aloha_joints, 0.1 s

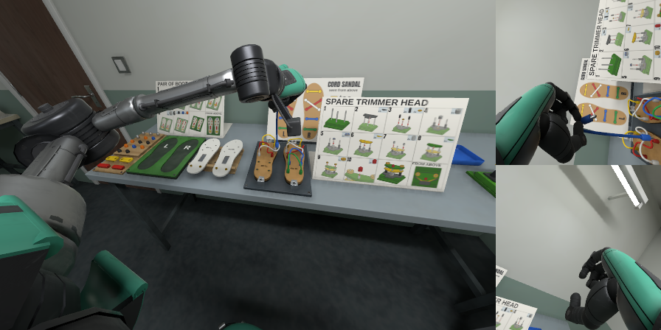R joints 116 58 -47 112 56 -85 43, 482 -234 592, 75 0 -66, 66 0 75, 15, tips 17 26 106, 17 68 108, 6 44 74, -10 40 66, -21 39 59. L joints 100 57 -77 122 37 -70 27, 575 172 297, 61 37 -71, -75 56 -35, 0, tips 16 -37 107, 19 -52 109, 7 -45 63, -10 -44 55, -22 -42 51. Torso joints 249. Base. Head 28 33. Camera 131 41 463, 67 39 -63, 46 -89 -6
[1.748, 0.999, -1.351, 2.128, 0.647, -1.224, 0.477, 0.00, 0.016, -0.037, 0.107, 0.019, -0.052, 0.109, 0.007, -0.045, 0.063, -0.010, -0.044, 0.055, -0.022, -0.042, 0.051, 2.026, 1.005, -0.823, 1.962, 0.971, -1.483, 0.756, 0.16, 0.017, 0.026, 0.106, 0.017, 0.068, 0.108, 0.006, 0.044, 0.074, -0.010, 0.040, 0.066, -0.021, 0.039, 0.059, 0.249, 0.000, 0.000, 0.000, 0.481, 0.579]

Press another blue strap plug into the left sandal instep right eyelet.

[1.712, 1.115, -1.378, 2.183, 0.640, -1.068, 0.326, 0.00, 0.018, -0.047, 0.102, 0.021, -0.043, 0.103, 0.007, -0.045, 0.063, -0.010, -0.044, 0.055, -0.022, -0.041, 0.051, 2.026, 1.005, -0.824, 1.962, 0.970, -1.484, 0.756, 0.16, 0.017, 0.026, 0.106, 0.018, 0.068, 0.107, 0.006, 0.044, 0.074, -0.010, 0.040, 0.066, -0.021, 0.040, 0.059, 0.249, 0.000, 0.000, 0.000, 0.481, 0.579]
